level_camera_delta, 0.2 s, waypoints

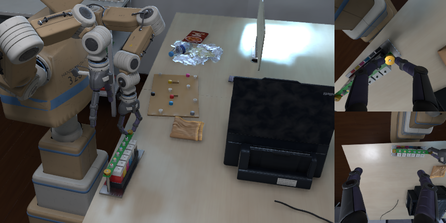R -189 709 1091, 0 100 0, 25 0 97, 126, tips 0 -74 146, 0 74 147. L -130 981 1363, 0 100 0, 78 0 63, 19, tips 0 18 146, 0 -18 146. Base. Camera 1094, 1 55 84, 100 -2 0

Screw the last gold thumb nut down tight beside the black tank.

R500500500t500500500i500500500 L500500500500559500485t500488495i500519493 B500500500
